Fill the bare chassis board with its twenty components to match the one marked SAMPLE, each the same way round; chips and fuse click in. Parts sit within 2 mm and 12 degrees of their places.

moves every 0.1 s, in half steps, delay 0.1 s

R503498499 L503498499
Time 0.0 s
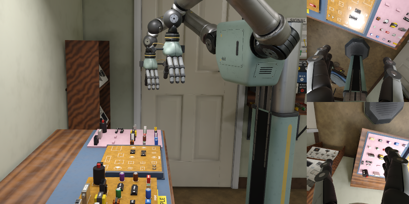C511 R497560665500600500527500404126t500425645i523574647m500574647r477574647e544461715 L520537566500600500473500596126t500576645i523426647m500426647r477426647e554449501

Li500498499r500498499
Li500490495r500490495
Li500486493r500486493
Li500481489r500481489
Li500485491r500485491
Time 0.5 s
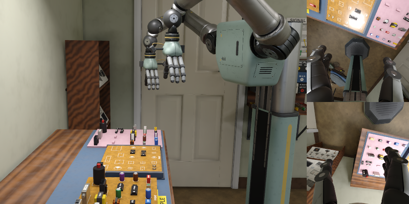C511 R497560665500600500527500404126t500425645i523574647m500574647r477574647e544461715 L520537566500600500473500596126t500576645i523412640m500426647r477412640e554449501

Li500488492r500488492
Li500491493r500491493
hold
hold
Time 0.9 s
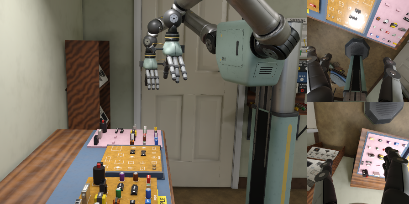C511 R497560665500600500527500404126t500425645i523574647m500574647r477574647e544461715 L520537566500600500473500596126t500576645i523399630m500426647r477399630e554449501

R503492499 L503494499
R503482499e497484497 L503484499e498486499
R503474499e496472499 L503474497e497476501
R503476499e496474499 L505478498e497478501
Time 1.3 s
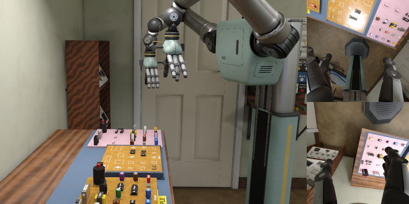C511 R497557665500600500527500404126t500425645i523574647m500574647r477574647e544457715 L520534565500600500473500596126t500576645i523398629m500426647r477398629e554446501

L504490500
hold
R503498499
hold
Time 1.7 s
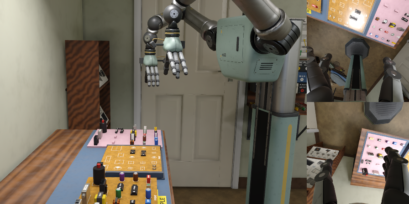C511 R497556665501600500527500404126t500425645i523574647m500574647r477574647e544456715 L520533566500600500473500596126t500576645i523398629m500426647r477398629e554445501

L503498497
B500499499
B501493495
B503482487
B504469479
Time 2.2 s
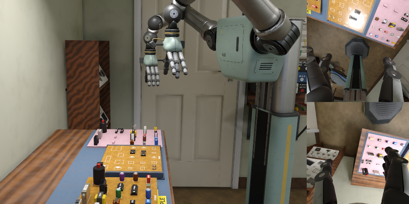C511 R497555667500600500526500404126t500425645i523574647m500574647r477574647e545456719 L519532567500600500474500597126t500576645i523398629m500426647r477398629e551445505

B505458471
B506450465
B507446461
B507444460
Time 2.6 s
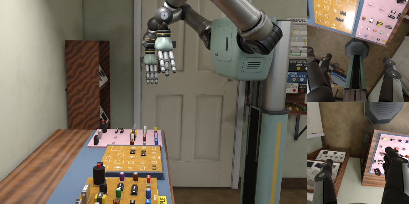C511 R496556697501600500517500401126t500425645i523574647m500574647r477574647e550456745 L509533596500600500483500599126t500576645i523398629m500426647r477398629e534445532

B507444460
B506449464
B505454467
B504463473
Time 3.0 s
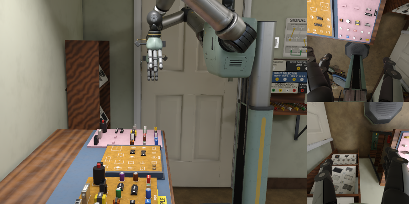C511 R500556733500600499506499400126t500425645i523574647m500574647r477574647e559456774 L501533631500600500495500600126t500576645i523398629m500426647r477398629e519445563

B504473480
B502485489
hold
hold
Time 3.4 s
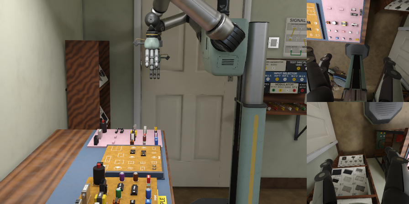C511 R504556748500600499500499400126t500425645i523574647m500574647r477574647e563456783 L499532647500600499500501600126t500576645i523398629m500426647r477398629e515445574

hold
hold
hold
hold
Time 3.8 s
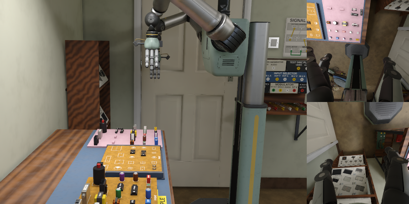C511 R504555747500600500501500400126t500425645i523574647m500574647r477574647e563456783 L499532645500600500500500600126t500576645i523398629m500426647r477398629e515445574

hold
hold
hold
hold
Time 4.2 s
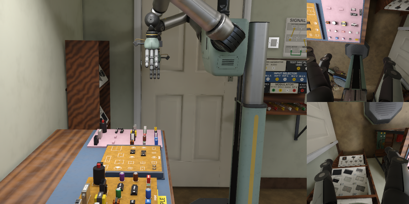C511 R504555747500600500500500400126t500425645i523574647m500574647r477574647e563456783 L499532646500600500500500600126t500576645i523398629m500426647r477398629e515445574

L501506492500494500500
L501518479500484500500e503500486
L497538450500462500500e505506463
L495556421500442500500e499530438
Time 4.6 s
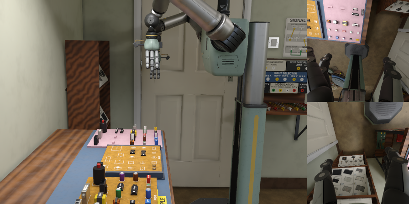C511 R504556748500600500500500400126t500425645i523574647m500574647r477574647e563456783 L499536643500600500491500600126t500576645i523398629m500426647r477398629e515445570

L492568399501426498500e497550416
L491572386501414498500e504560403
L490572383501410498500e514560403
L492570388501412498500e524560406
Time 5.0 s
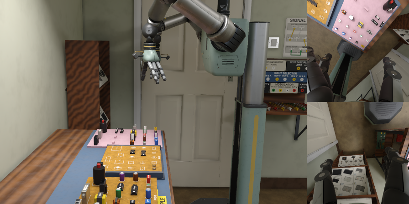C511 R504555747500600500501500400126t500425645i523574647m500574647r477574647e563456783 L496551620502600501436500577126t500576645i523398629m500426647r477398629e517458549

L492570388500412500500e531564409
L491572386500412500500e541562413
L492572384502412501500e551558419
L491570386502412501500
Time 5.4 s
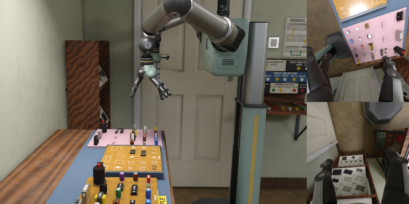C511 R504555747500600500500500400126t500425645i523574647m500574647r477574647e563456783 L493567596501600504402501520126t500576645i523398629m500426647r477398629e526471529

L491570386500410500500
L490566388499412502500
L490550388499412502500
L490528388499412502500
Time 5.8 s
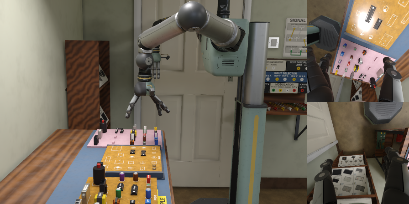C511 R504555747500600500500500400126t500425645i523574647m500574647r477574647e563456783 L491582571498600505412501453126t500576645i523398629m500426647r477398629e540483516

L491512386499410502500
L491502386499410502500
L490498388499410502500
L491498392499414502500
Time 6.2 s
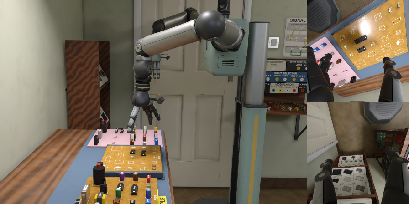C511 R504555747500600500501500400126t500425645i523574647m500574647r477574647e563456783 L488585545495600503462501407126t500576645i523398629m500426647r477398629e553489509

L489500391499414504500
L490500388499410504500e522506493
L491498390497412501500e507496498
L490498390497410501500
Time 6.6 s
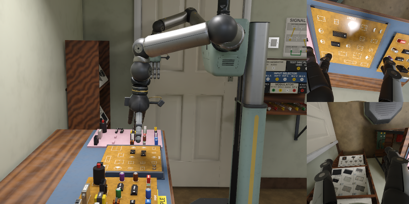C511 R504555747500600500500500400126t500425645i523574647m500574647r477574647e563456783 L485585521493600499528501404126t500576645i523398629m500426647r477398629e558490507

L488498389497410501500
L490498390497412501500
L489498391496414500500
L489498391496414500500
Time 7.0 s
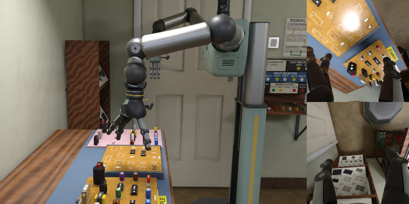C511 R504555747500600500501500400126t500425645i523574647m500574647r477574647e563457783 L482585496495600494583501444126t500576645i523398629m500426647r477398629e554491509

L491498403496422500500
L490498422496436500500
L495496451496460500500
L498496476497480501500
